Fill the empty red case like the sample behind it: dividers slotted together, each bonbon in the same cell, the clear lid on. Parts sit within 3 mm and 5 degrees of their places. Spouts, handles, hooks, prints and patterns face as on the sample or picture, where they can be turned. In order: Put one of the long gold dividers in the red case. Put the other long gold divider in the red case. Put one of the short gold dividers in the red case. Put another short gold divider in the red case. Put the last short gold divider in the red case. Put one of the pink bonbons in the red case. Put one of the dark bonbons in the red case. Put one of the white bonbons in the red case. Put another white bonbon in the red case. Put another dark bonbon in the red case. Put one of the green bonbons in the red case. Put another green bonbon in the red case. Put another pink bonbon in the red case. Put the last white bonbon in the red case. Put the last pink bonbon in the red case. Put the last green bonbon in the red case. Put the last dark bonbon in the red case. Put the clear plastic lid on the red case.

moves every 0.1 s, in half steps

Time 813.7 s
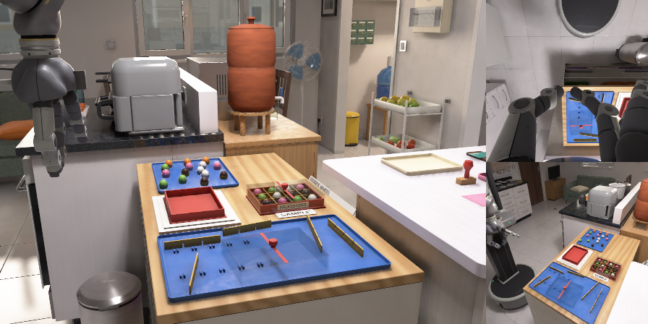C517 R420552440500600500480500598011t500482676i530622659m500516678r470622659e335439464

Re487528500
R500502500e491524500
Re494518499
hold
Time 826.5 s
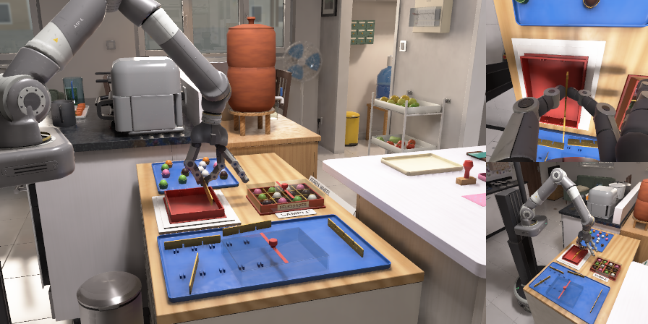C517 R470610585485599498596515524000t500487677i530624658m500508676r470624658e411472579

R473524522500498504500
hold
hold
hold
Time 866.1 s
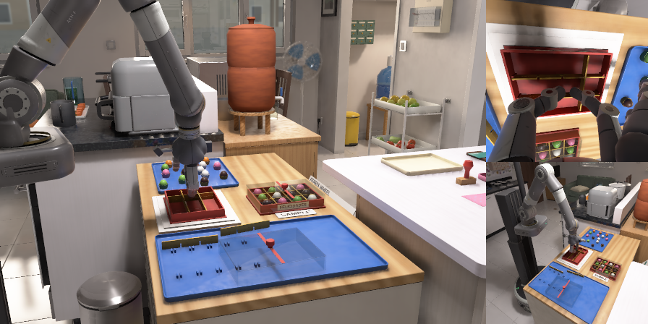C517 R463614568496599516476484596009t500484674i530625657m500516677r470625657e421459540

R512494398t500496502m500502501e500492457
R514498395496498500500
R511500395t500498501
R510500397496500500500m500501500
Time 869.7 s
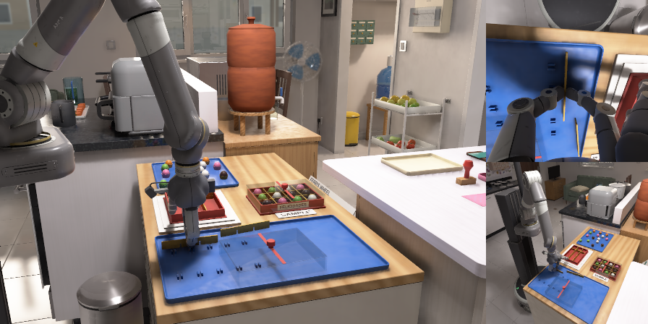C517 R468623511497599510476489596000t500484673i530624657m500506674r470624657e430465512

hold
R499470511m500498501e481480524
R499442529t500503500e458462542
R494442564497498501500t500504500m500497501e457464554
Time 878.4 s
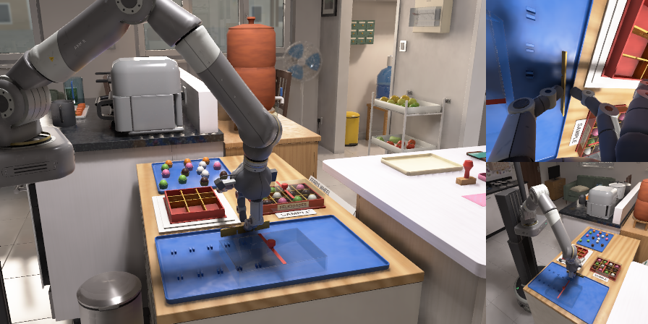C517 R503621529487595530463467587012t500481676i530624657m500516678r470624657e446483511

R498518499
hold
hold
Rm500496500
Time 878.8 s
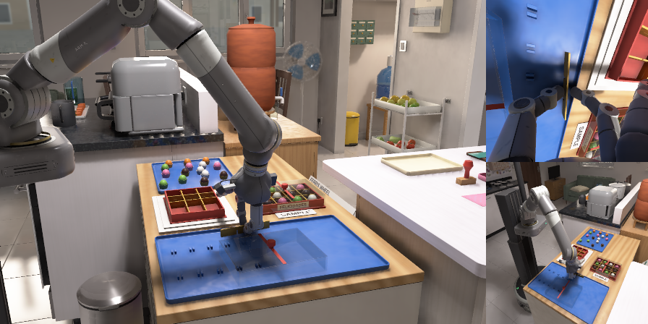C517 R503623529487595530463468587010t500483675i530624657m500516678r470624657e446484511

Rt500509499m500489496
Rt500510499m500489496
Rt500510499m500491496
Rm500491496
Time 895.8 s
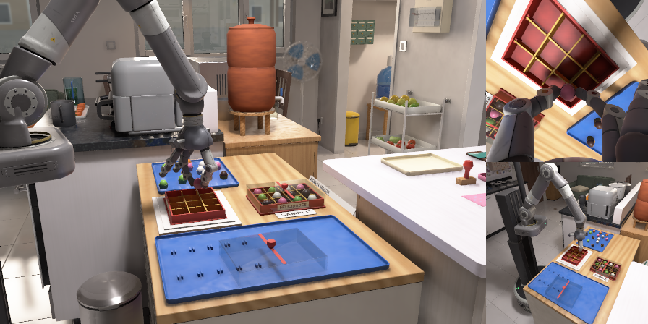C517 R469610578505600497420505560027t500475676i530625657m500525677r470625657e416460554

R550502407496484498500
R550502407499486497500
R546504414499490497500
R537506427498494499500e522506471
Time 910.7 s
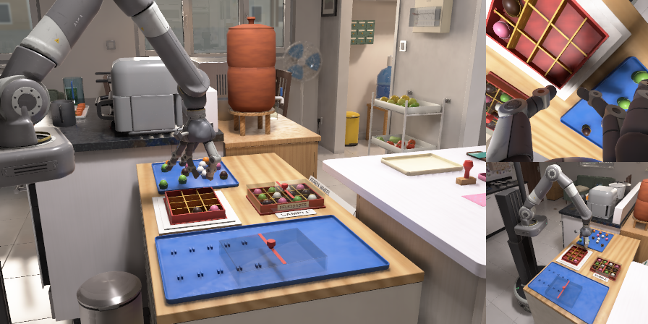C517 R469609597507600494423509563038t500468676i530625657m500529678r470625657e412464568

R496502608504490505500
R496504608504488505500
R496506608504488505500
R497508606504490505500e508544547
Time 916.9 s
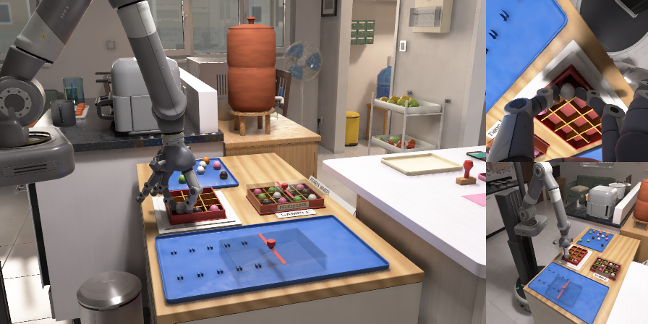C517 R458616547507600496414508551027t500475677i530625657m500525677r470625657e416456541

hold
hold
hold
Rt500496499m500499500
Rt500497499m500499500
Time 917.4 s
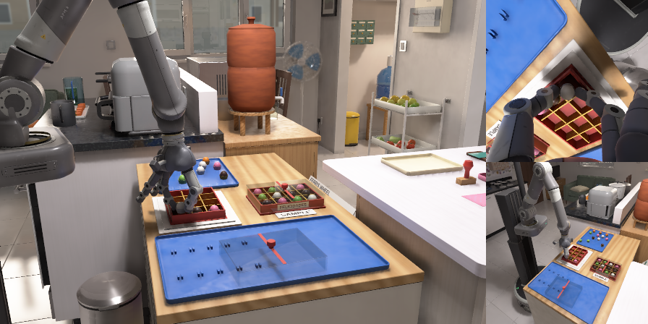C517 R458616548507600496414508551028t500473676i530625657m500525677r470625657e416456541

Rm500499500
Rt500497499m500500499
Rt500496500m500500499
Rt500494500m500501500
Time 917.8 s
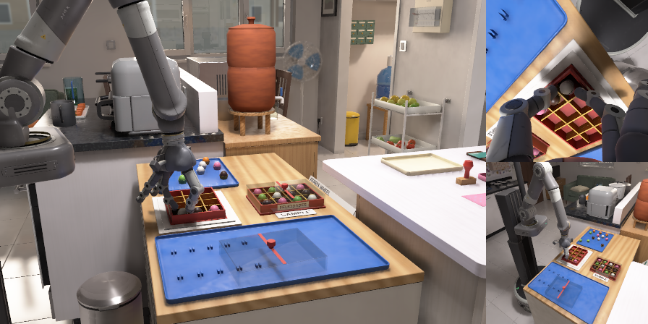C517 R458616548507600496414508551032t500469676i530625657m500524677r470625657e416456541

Rt500494501m500500501
hold
Rt500498500
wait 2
R501484521t500503500m500505501
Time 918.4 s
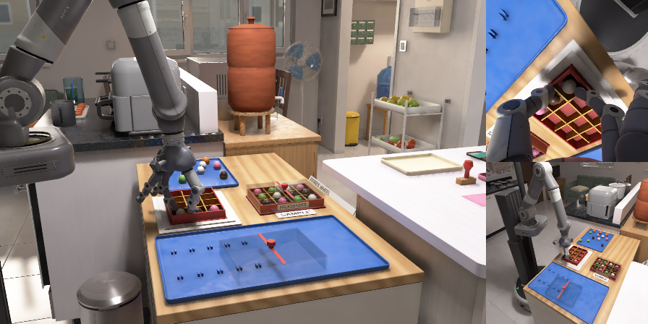C517 R458616548507600496414508551036t500465676i530625657m500525678r470625657e416456541

R500470547m500505500
R503474578499502502500t500503500e474496538
R504490598501504503500m500502500e488508554
R505498608501504503500e496514556
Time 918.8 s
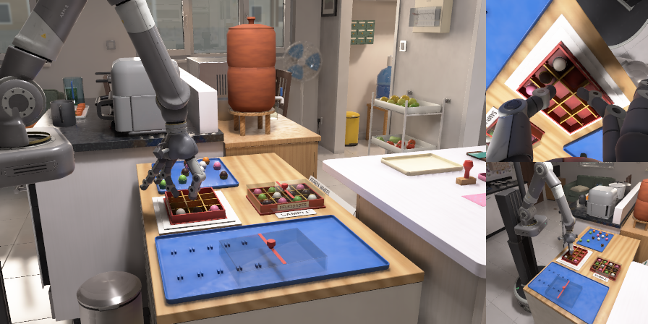C517 R458611560506600496415507552038t500467676i530625657m500529678r470625657e411455549

R505500608501504503500
R505498608502504501500
R505500608502504501500
R505500608502504501500
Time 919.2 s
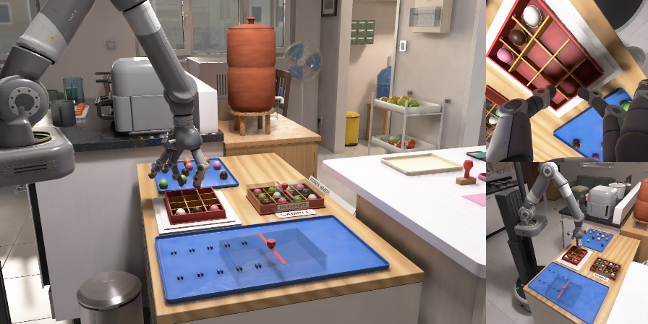C517 R459611584505600497416506555038t500468676i530625657m500530678r470625657e411459560

R503500607504502502500
R503500607504502502500
R505500608502504501500
R504500610502504501500e497536555
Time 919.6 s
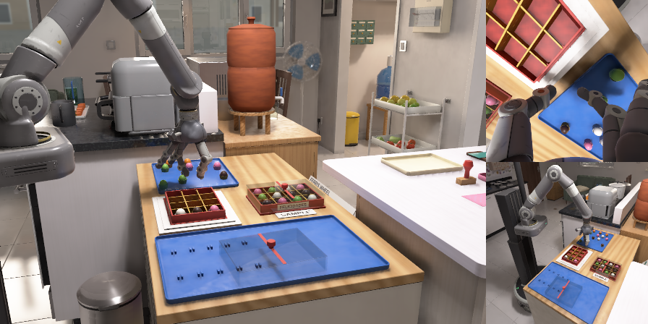C517 R460611611503600497418504557038t500468676i530625657m500530678r470625657e412466571

R505502608504504502500e498538553
R506502606504504502500
R506504606502504501500
R505506608502504501500
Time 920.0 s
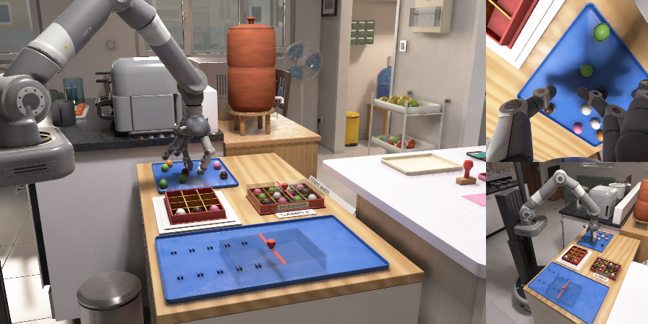C517 R461612632501600498420502560038t500468676i530625657m500530678r470625657e412475583

R503510607502504501500
R504516594
R504520576
R503514542503500499500
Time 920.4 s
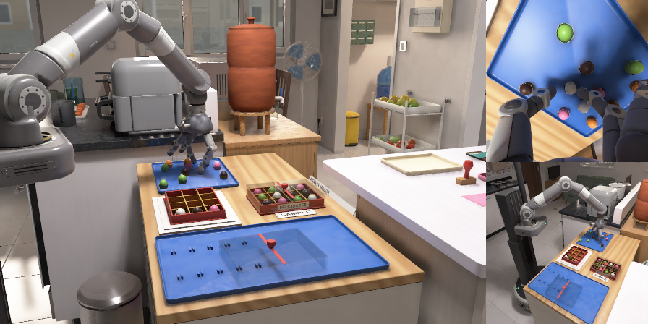C517 R462615656500600498421502561038t500468676i530625657m500530678r470625657e413488593

R500504513
hold
hold
R500520500502500501500
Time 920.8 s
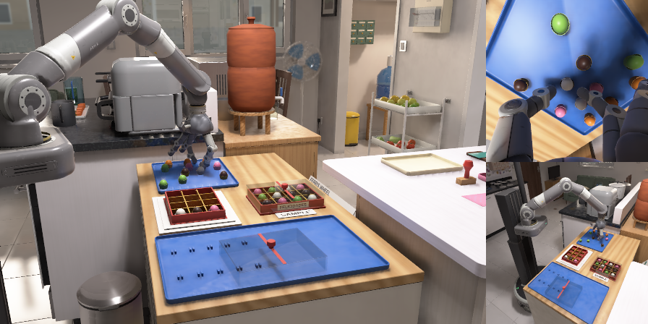C517 R462616658501600499421501561038t500468676i530625657m500530678r470625657e413489594

R500540500
R501542498
R500528500
R498514499
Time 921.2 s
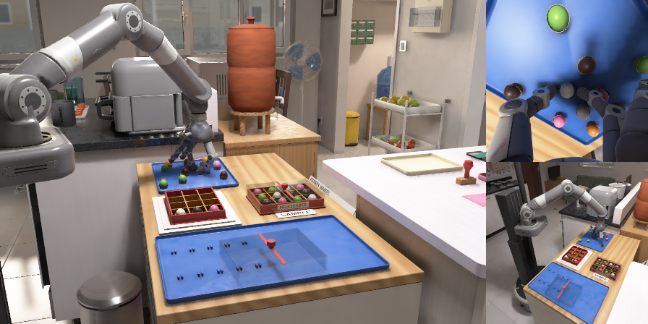C517 R462623658500600500421500562038t500468676i530625657m500530678r470625657e415494595

hold
R501500498
hold
hold
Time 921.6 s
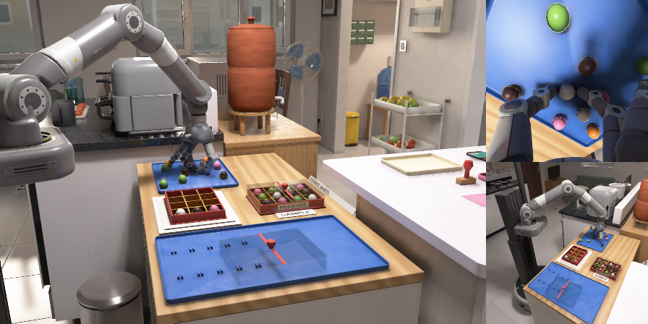C517 R462624657500600500421500561038t500468676i530625657m500530678r470625657e415494595

hold
Rt500504501m500498501
Rt500506500m500494499
Rt500506500
Rt500507499m500494499
Rt500507499m500494499
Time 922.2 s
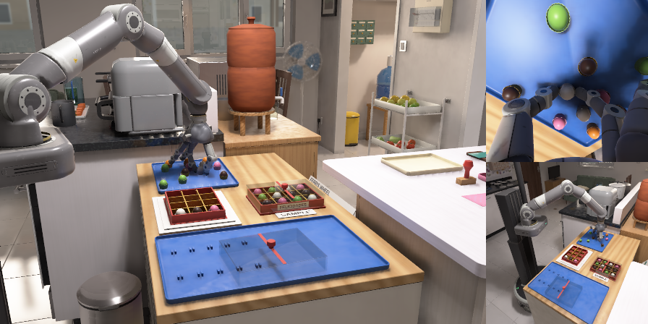C517 R462624657500600500421500562029t500473676i530625657m500525678r470625657e415494595

Rt500507499
Rm500494498
hold
Rt500504499
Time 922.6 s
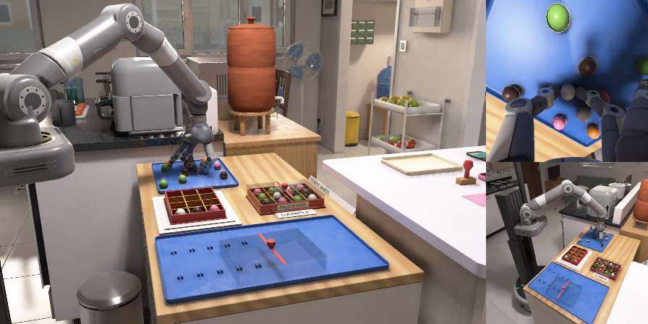C517 R462624657500600500421500562027t500475676i530625657m500525678r470625657e415494595

hold
hold
R501472489
R505446473
R511442443498498499500
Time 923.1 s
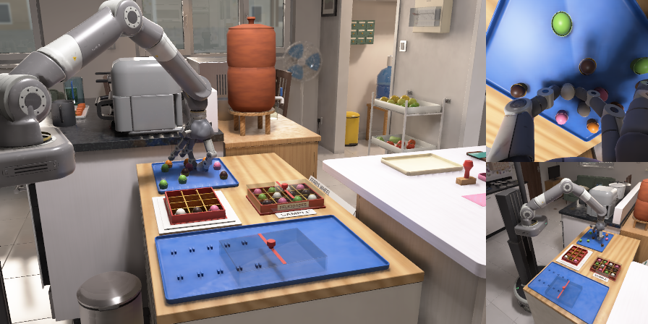C517 R462620656501600500421500561026t500475676i530625657m500525678r470625657e414489593

R515456413498496499500e494438454
R518470399498496499500
R517480396498496499500
R518488395498496499500
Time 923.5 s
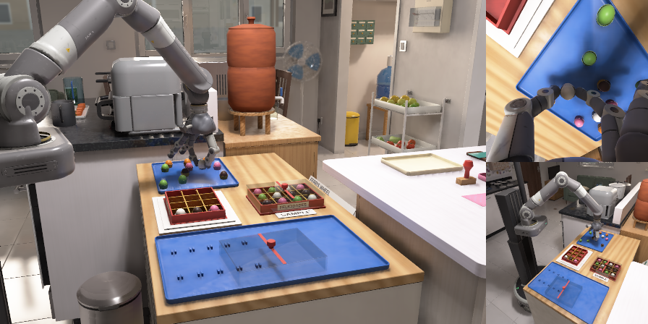C517 R466611634502600499419502559026t500475676i530625657m500525678r470625657e414476581

R520494396496496498500
R520496396496496498500
R518498395496496498500
R518500395498496499500
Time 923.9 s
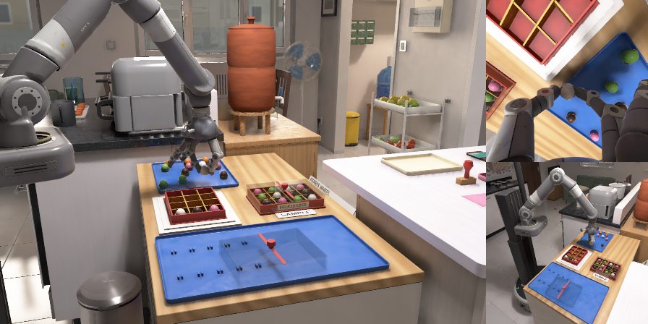C517 R470610611503600498417504556026t500475676i530625657m500525678r470625657e416468570

R518500395498496499500e506476458
R518500395496496498500
R518500395497496496500
R521502394499496497500
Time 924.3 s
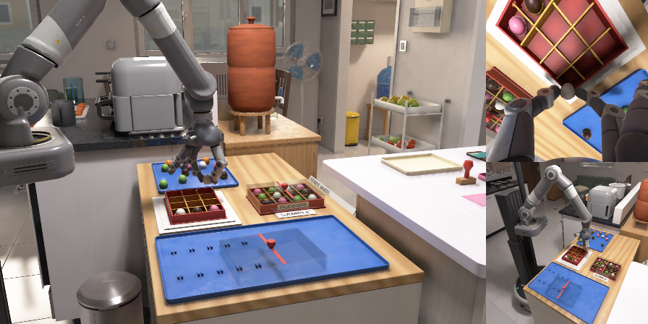C517 R475610588505600497416506553026t500475676i530625657m500525678r470625657e418463560

R518502395498496499500
R517504405498496499500
R512508423498498499500
R508506454
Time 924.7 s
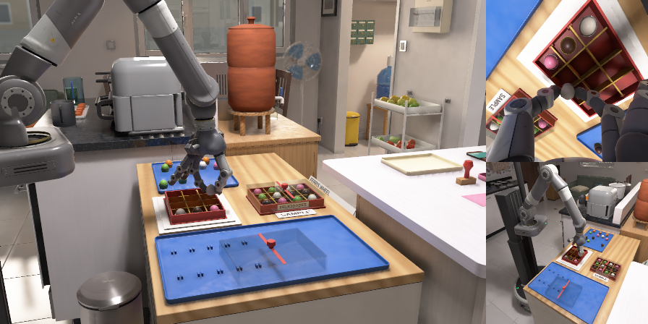C517 R478611567506600497414507551026t500475676i530625657m500525678r470625657e421461549

R503500486498500499500
hold
R499500502
R501502498
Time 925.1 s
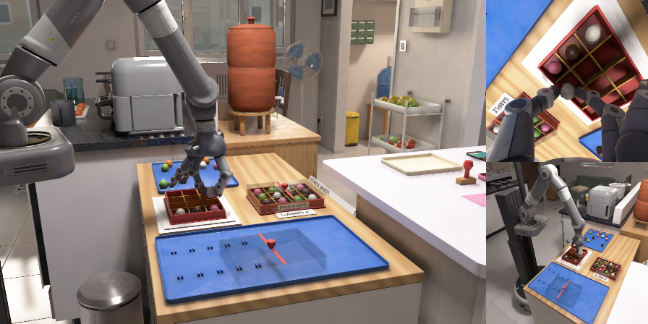C517 R478611565507600496414508551026t500475676i530625657m500525678r470625657e421461549

R501512498
R499522502
R501522503
R501518503
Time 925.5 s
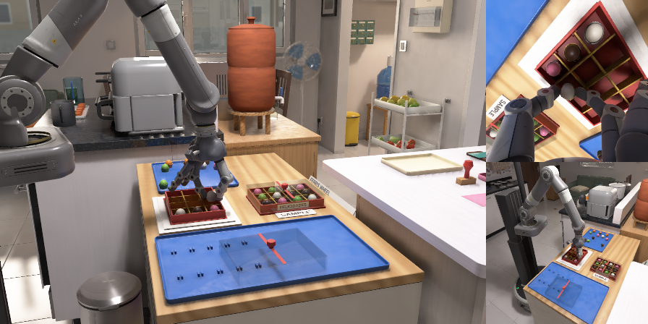C517 R479615565506600496414507551026t500475676i530625657m500525678r470625657e423463550

hold
hold
hold
Rt500496499m500499500
Rt500497499m500499500
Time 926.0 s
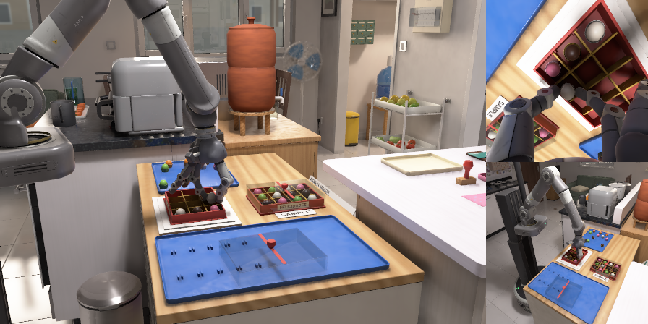C517 R479616565507600496414508551027t500475676i530625657m500525678r470625657e424464550

Rm500499500
Rt500497499m500499500
Rt500496499
Rt500496500
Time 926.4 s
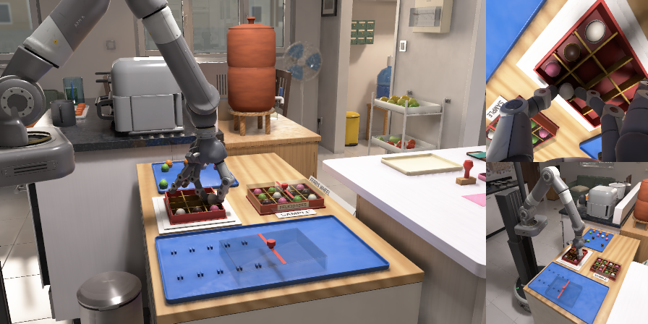C517 R479616565507600496414508551031t500470675i530625657m500525678r470625657e424464550

Rt500493501m500501500
Rm500501500
Rt500496501
Rt500499500
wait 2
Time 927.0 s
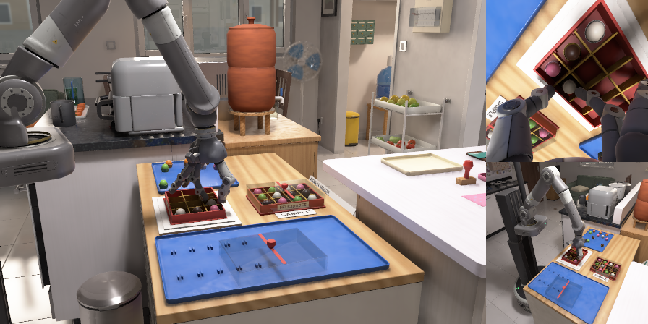C517 R479616566507600496414508551037t500465676i530625657m500525678r470625657e424464550

R494484517t500503500m500504500
R487470538
R477474567
R469488587501500503500e475500544
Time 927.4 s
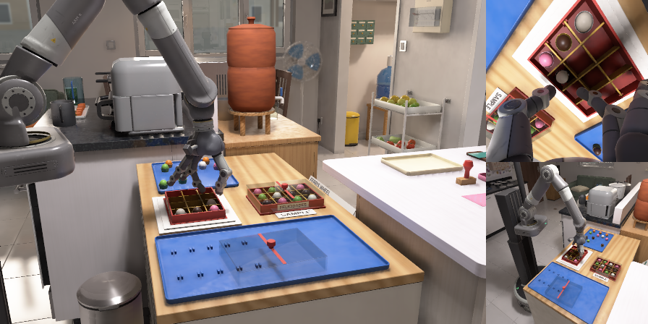C517 R476612574507600496414508551038t500467676i530625657m500529678r470625657e420462553

R466498597e479508550
R466500597501500503500e481510546
R469498596e484512544
R469498596503500504500e485512542
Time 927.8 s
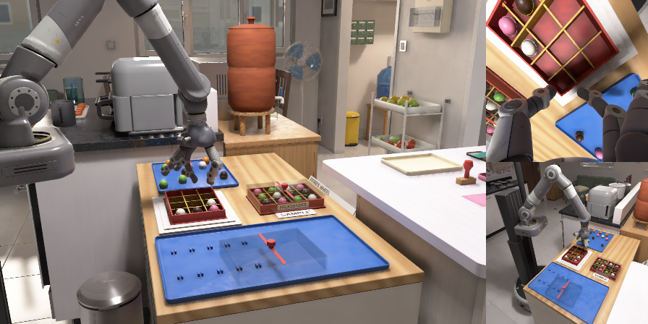C517 R468611595505600497414506551038t500468676i530625657m500529678r470625657e415464564

R466500597
R466502597
R466500597502498501500
R466500597503498504500
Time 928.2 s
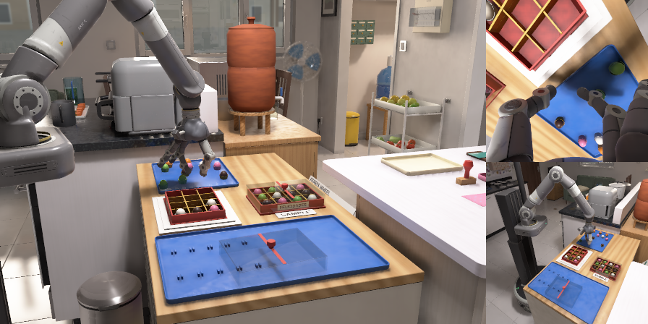C517 R462611614503600498414504551038t500468676i530625657m500529678r470625657e412467574

R468502598
R468504598
R466506597502500501500
R468508594504500502500
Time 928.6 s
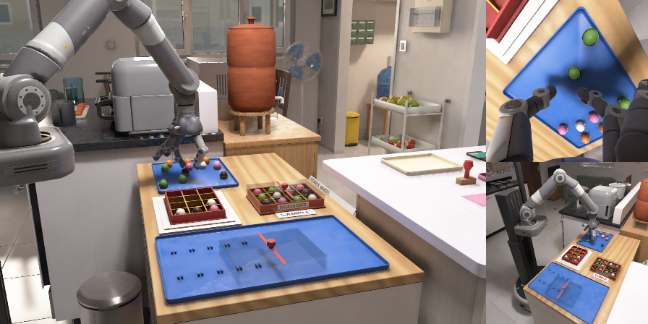C517 R453612638502600498414502551038t500468676i530625657m500529678r470625657e409474583

R472516582e489538544
R477522567502500501500e489536539
R485516537e495522522
R496504512e499506506
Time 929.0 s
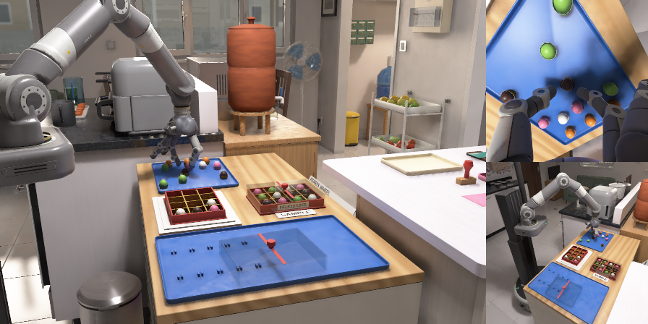C517 R448616653501600499414501551038t500468676i530625657m500529678r470625657e407481591

hold
hold
R498520499
R496538498
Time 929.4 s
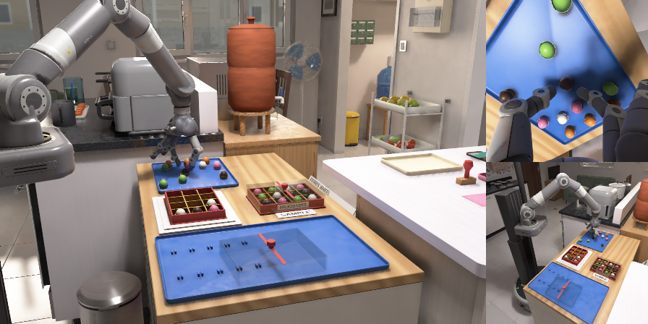C517 R448617653501600500414501551038t500468676i530625657m500529678r470625657e407482592

R497540496
R499530497
R500516500
hold
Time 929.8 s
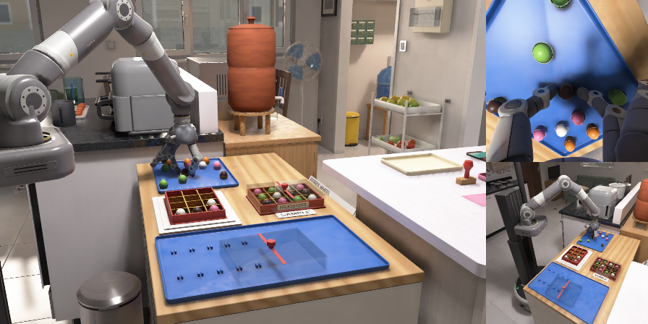C517 R448624652501600499414501551038t500468676i530625657m500529678r470625657e409485594

hold
hold
Rt500504501m500498501
Rt500506500m500494499
hold
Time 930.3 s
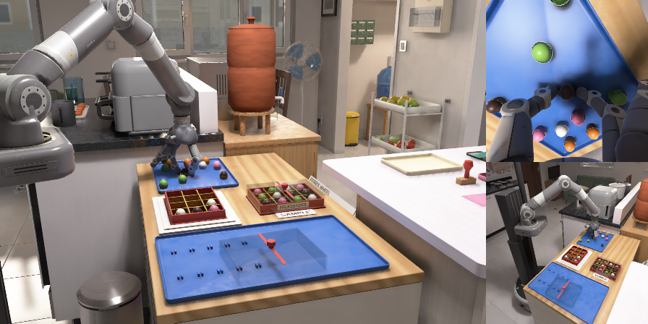C517 R448624652501600500414501551034t500470676i530625657m500528678r470625657e409485594

Rt500507499m500494499
Rt500507499m500494499
hold
Rm500494498
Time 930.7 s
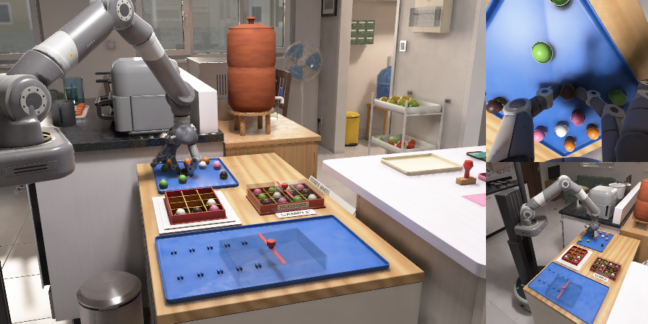C517 R448624652501600500414501551028t500475676i530625657m500526678r470625657e409485594

hold
Rt500504499
hold
hold
R501472489
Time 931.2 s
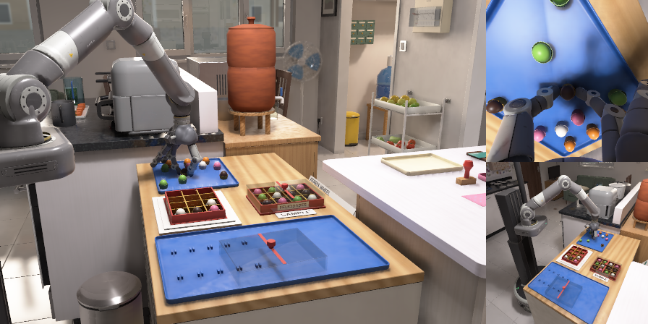C517 R448624652501600500414501551027t500475676i530625657m500525678r470625657e409485594

R505446473
R513442444
R518456417498500499500
R521470403
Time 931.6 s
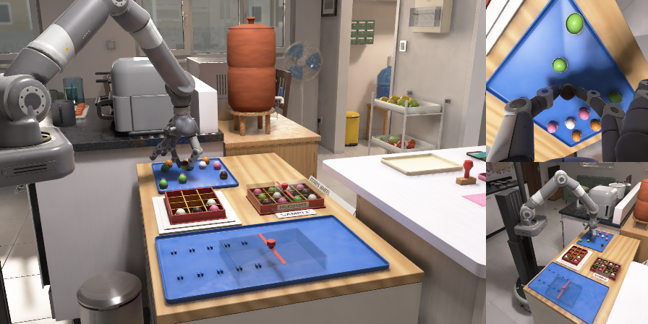C517 R450613641501600500414501551027t500475676i530625657m500525678r470625657e408474584

R521480398498500499500e498456452
R522488396498500499500
R521494398496500498500
R522496396496500498500
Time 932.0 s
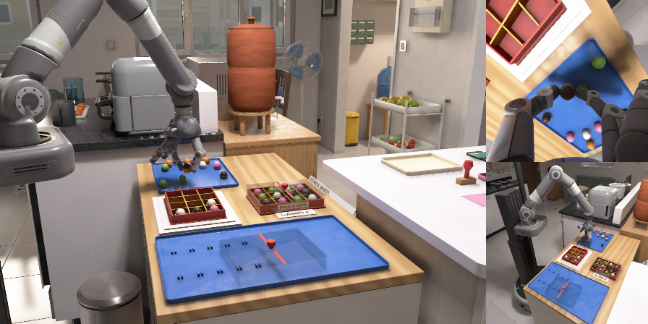C517 R455610619503600499414503550027t500475676i530625657m500525678r470625657e409466573

R522498396
R522498396499500497500
R522500396497500496500
R522500396
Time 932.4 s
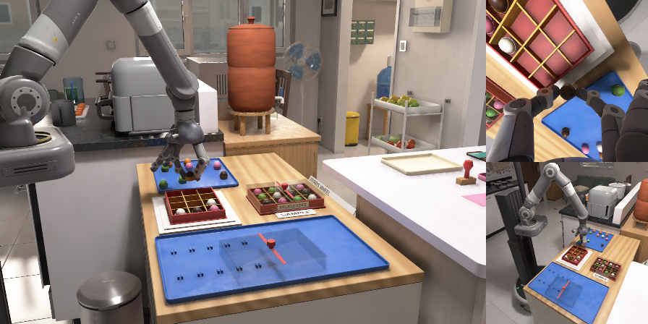C517 R460610595505600498414505550027t500475676i530625657m500525678r470625657e411460562

R522502396
R522502396498500499500
R522502399497500496500
R520504409e508494471
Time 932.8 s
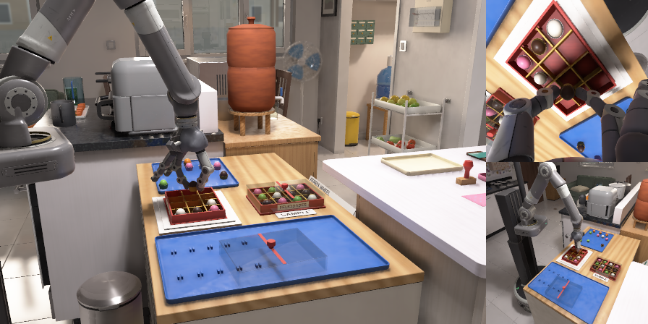C517 R465610573506600497414507550027t500475676i530625657m500525678r470625657e414457552

R514508424
R509506455
hold
R500498500
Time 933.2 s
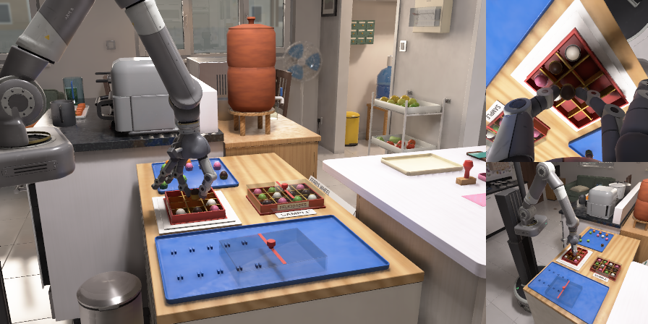C517 R467611562506600497414507550027t500475676i530625657m500525678r470625657e416457548

hold
R501502498
R500514500
R499524502498502499500
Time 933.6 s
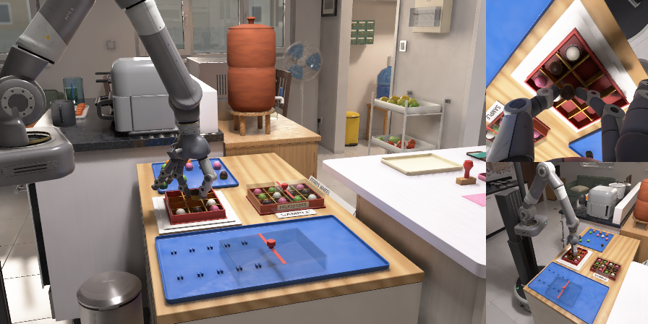C517 R467613562506600497414507550027t500475676i530625657m500525678r470625657e416458548

R499524502
R499518502
R500508500
hold
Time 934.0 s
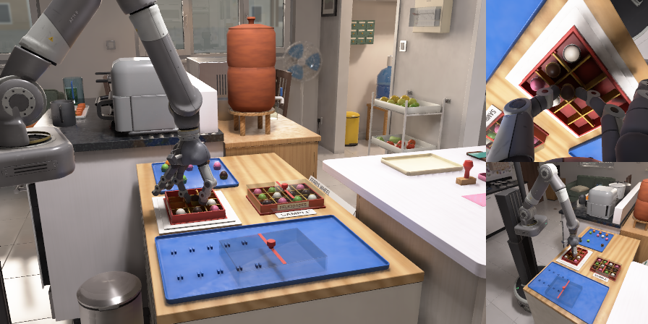C517 R467617562507600496414508551027t500475676i530625657m500525678r470625657e419460551

hold
Rt500496500m500499500
Rt500497499m500499500
Rm500499500
Rt500497499m500499500
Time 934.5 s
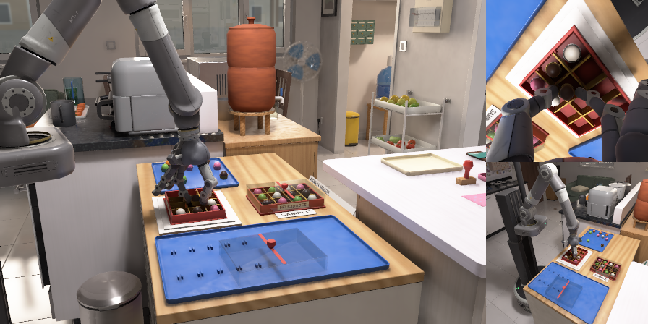C517 R467617562507600496414508551030t500472676i530625657m500525678r470625657e419460551

Rt500496499
Rt500495500
Rt500494500m500501500
Rt500496501m500501500
